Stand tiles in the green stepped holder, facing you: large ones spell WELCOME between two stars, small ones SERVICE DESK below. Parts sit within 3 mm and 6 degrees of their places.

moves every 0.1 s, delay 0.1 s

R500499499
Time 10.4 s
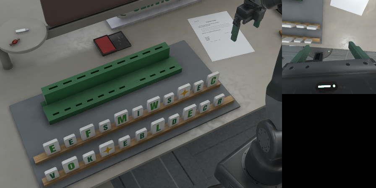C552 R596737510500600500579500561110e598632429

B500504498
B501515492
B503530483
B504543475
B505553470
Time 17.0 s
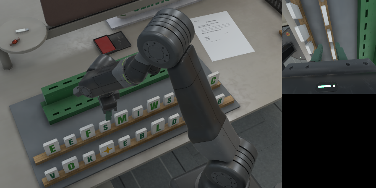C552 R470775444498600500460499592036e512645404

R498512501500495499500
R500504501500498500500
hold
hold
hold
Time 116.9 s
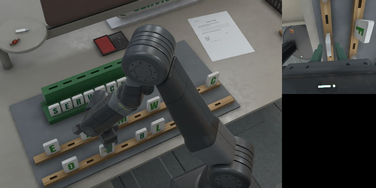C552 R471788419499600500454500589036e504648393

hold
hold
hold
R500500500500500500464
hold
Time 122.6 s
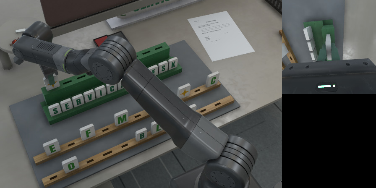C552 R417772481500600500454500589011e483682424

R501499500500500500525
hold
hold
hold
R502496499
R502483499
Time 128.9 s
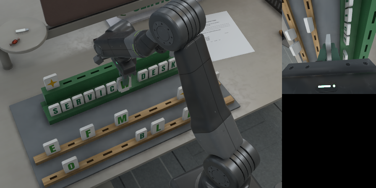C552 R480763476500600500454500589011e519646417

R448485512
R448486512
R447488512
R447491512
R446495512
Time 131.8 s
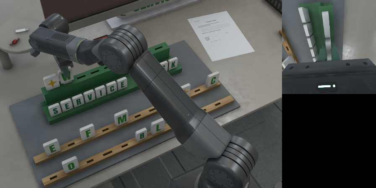C552 R430771488500600500454500589011e490676427

R501504500
R501503500
hold
hold
R502499499501500500525
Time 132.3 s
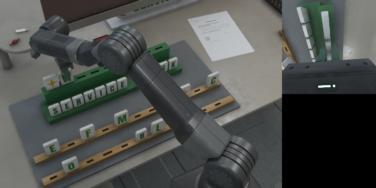C552 R430772488500600500454500589011e489677427

hold
hold
R501499500
R501499500
hold
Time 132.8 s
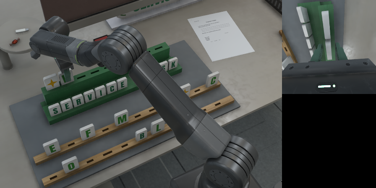C552 R430773488500600500454500589036e490676427

R501496500
R501483500
R501469497
R500461488
R499464477
R498476464
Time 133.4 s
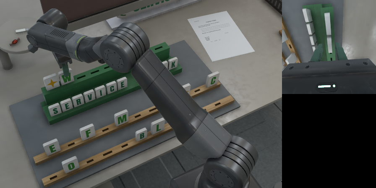C552 R429760485500600501454499589036e493669422

R497491455
R496502452
R496508452
R497512452
R497513452
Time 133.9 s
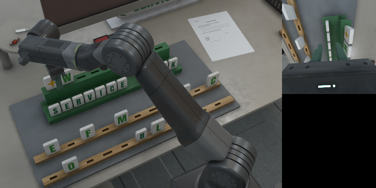C552 R427759461500600501454499589036e494660409

R497515453
R497516454
R497518454
R497519454
R497522456
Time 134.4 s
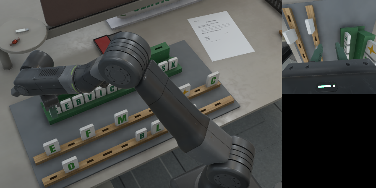C552 R424768437500600501454499589036e492658397

R497523460
R498523471
R499519482
R501510492
hold
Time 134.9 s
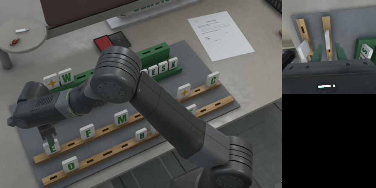C552 R423779421500600501454499589036e487661391

R501499500
hold
hold
R501501500
R501512500
R501523500
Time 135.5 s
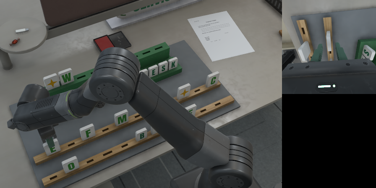C552 R423780421500600500454500589036e486662391

R501524500
R501518500
R501509499
hold
hold
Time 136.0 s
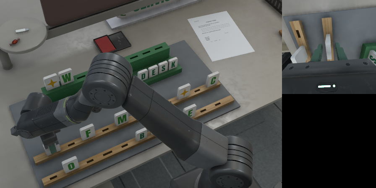C552 R422790421500600500454500589036e483666392

hold
R501499500500500500464
hold
hold
hold
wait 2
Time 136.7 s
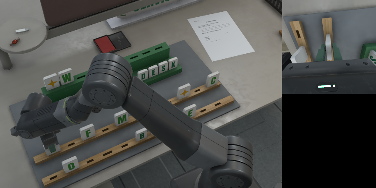C552 R422790421500600500454500589011e483667392

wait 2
R501496500
R501484500
R502471502
R507464513
R512464527
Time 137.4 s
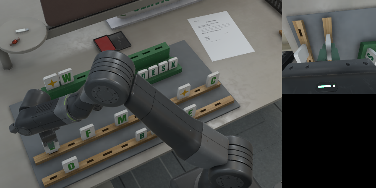C552 R423782422500600500454500589011e487661392

R516468537
R518472541
R519474542
R518474543500500500500
R518475543
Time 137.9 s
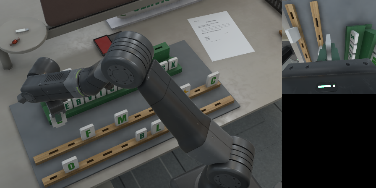C552 R431766442500600500454500589011e497655402

R518475542
R519476542
R519476542
R519475542
R518475543
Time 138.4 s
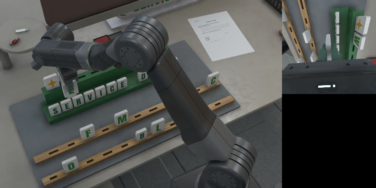C552 R441754465500600500454500589011e504653412

R517478544
R515485545
R507504542
R497524536
R489538527
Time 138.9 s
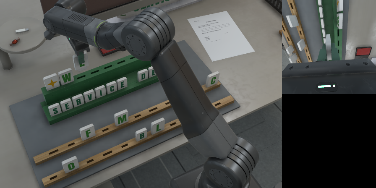C552 R447749488500600500454500589011e503660424

R487542518
R491535509500500501500
R497524502
R501511499
hold
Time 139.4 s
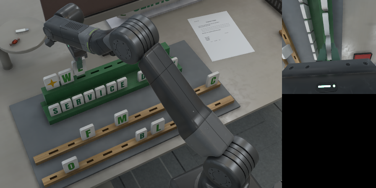C552 R442767495500600499454500589011e497670430

hold
hold
R502500500
R502502500
R502504499
R501505499
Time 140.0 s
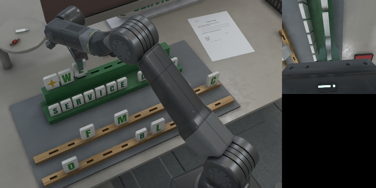C552 R443768495500600500454500589011e497670430

R501505500
R501505500
R501505500
R501505499
R501505499
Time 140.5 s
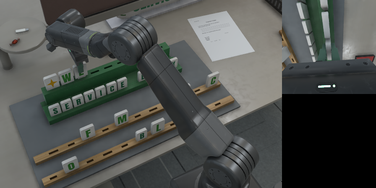C552 R442772495500600500454500589011e496672431

hold
R501501500
hold
hold
R501500500500500500525
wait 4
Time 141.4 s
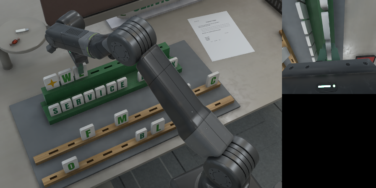C552 R442772495500600500454500589011e496672431

hold
hold
hold
R502495499
R501483499
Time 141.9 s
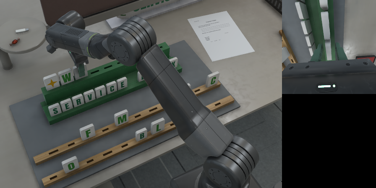C552 R443772495500600500454500589036e496672431

R503469498
R512459493
R523459485
R534472477
R542488471
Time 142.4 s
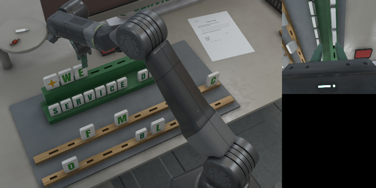C552 R451755489500600500454500589036e505658424

R547500469
R547506468
R546511468
R546513469
R546515470
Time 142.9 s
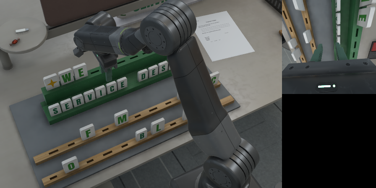C552 R475759472500600500454500589036e520644413

R545516469
R544517469
R544518469
R544518470
R544519470
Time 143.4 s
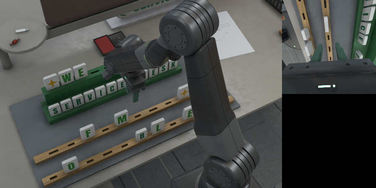C552 R498769456500600500454500589036e529638407

R544520470
R541521472
R531518479
R520514486
R510508493
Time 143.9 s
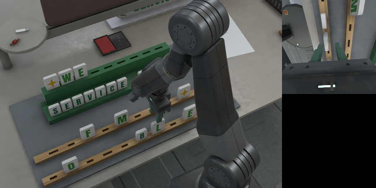C552 R516779443500600500454500589036e532637406

hold
hold
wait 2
R500500500
R499501500
hold
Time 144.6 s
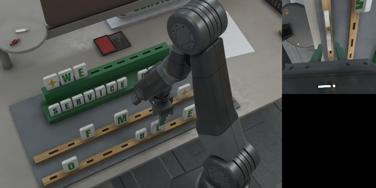C552 R517780443500600500454500589036e532637407

hold
R501502500
R500512500
R500523500
R500524500
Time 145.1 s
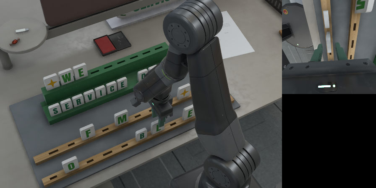C552 R516785443500600500454500589036e527640411

R501518500
R501509499
R501503499
hold
hold
R500500500501500500464
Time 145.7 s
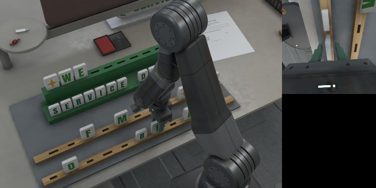C552 R516790443500600500454500589036e523643415

hold
R501499499
R501499499
hold
hold
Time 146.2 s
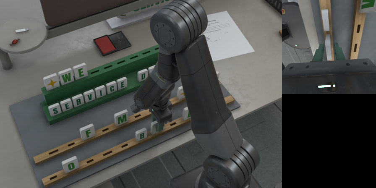C552 R516790443500600500454500589011e523643414

hold
hold
R501492500
R501478500
R495466505
R484461514
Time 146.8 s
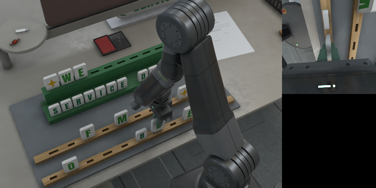C552 R516782444500600500454500589011e529639409

R474465524
R468472530
R465478534
R463481535
R462484536
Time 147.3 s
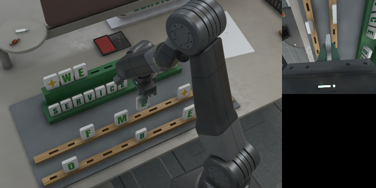C552 R499767460500600500454500589011e530638408

R462485536
R462486536
R462487536
R462489536
R462490536
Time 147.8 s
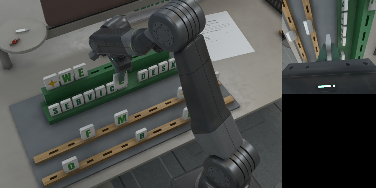C552 R478760479500600500454500589011e520646418

R461491536
R461493536
R463501535
R467513532
R476520524
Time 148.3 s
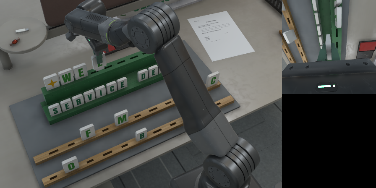C552 R458760499500600500454500589011e507662430

R489521511
R498515502
R502507498
hold
R501499500
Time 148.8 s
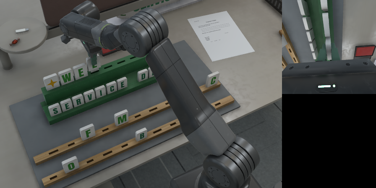C552 R455767501500600500454500589011e503667433

hold
R501500500
R501501499
R501503499
R501504499
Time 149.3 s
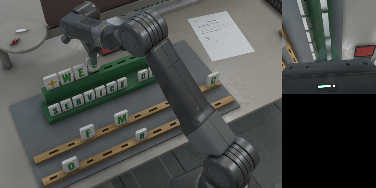C552 R455768501500600500454500589011e503667434

R501505499
R501505499
R501505500
R501505500
R501505500
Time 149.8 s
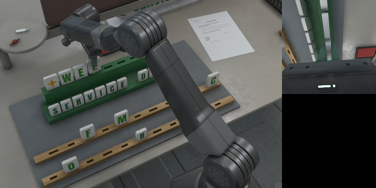C552 R455771501500600500454500589011e502669434

R501505500
hold
hold
R501501499500500501525
hold
hold
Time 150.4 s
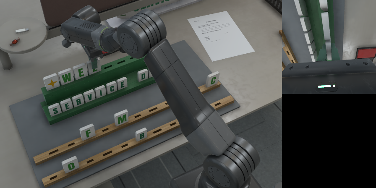C552 R455772501500600500454500589013e502669435

hold
R501495500
R501482500
R504470499
R518463499
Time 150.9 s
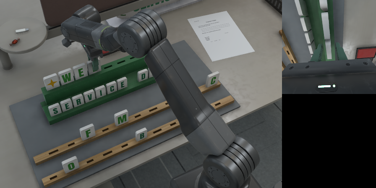C552 R455768501499600500454500589036e504666433

R533465499
R546477500
R554490499
R557499499
R557502499
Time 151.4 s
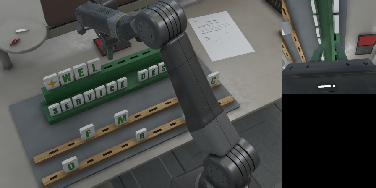C552 R476757501499600500454499589036e519653430

R557506499
R556508499
R556509499
R556510499
R555510499
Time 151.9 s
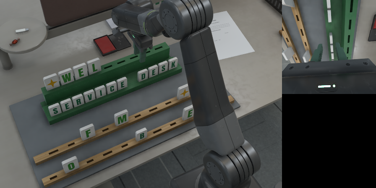C552 R506761501499600500454499589036e532647430

R555511499
R555512499
R555513499
R555513499
R555513499
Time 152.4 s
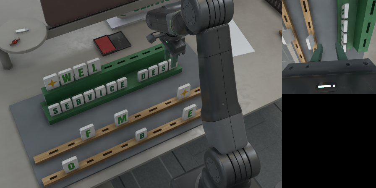C552 R535767500499600500454499589036e545646433

R555513498
R554514498
R554515499
R550516499
R539515499
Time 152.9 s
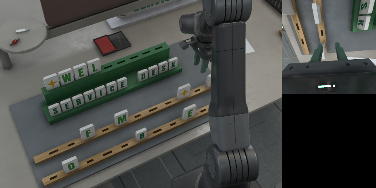C552 R564775500499600500454499589036e557648439

R525512498
R511506499
R503501499
hold
hold
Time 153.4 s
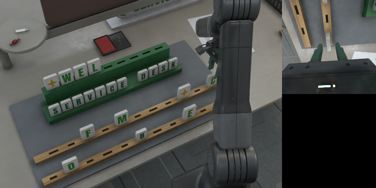C552 R573780500499600500454500589036e561650442

hold
hold
R499499498
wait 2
R500501499
R500511499
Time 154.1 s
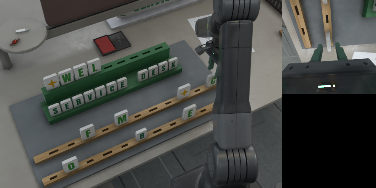C552 R573780499499600500454500589036e561650442

R500522499
R500524499
R500518498
R500509498
hold
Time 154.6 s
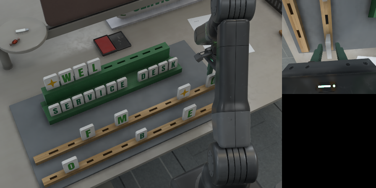C552 R573790499499600500454500589036e560655448

hold
hold
R499499499500500500464
hold
hold
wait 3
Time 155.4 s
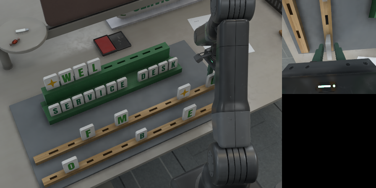C552 R573790499499600500454500589011e560655448

hold
hold
R500492499
R500478499
R493465500
R481459500
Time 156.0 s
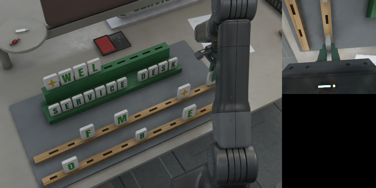C552 R572782499499600500454499589011e560651443

R467462501
R457469502
R451476503
R449480503
R448483503
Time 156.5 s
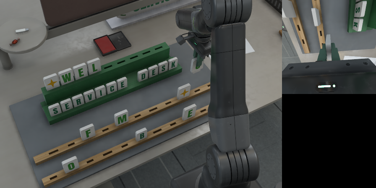C552 R550766501500600500454500589011e550645433

R448485503
R447486503
R447487503
R447488503
R447490503
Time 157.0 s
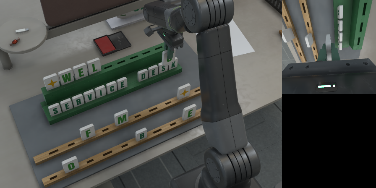C552 R522759504500600500454500589011e538646431

R447491503
R447491504
R446492504
R446494503
R447497503500500500500
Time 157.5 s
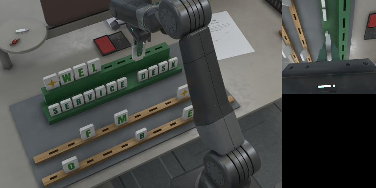C552 R493755506500600500454500589011e525651432

R447500503
R450508503
R456520503
R470526502
R486524501
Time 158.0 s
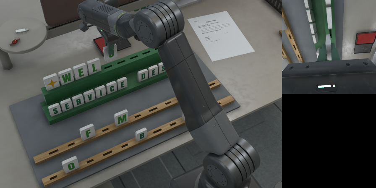C552 R468763508500600500454500589011e511663436

R498516500
R502507499
hold
hold
hold
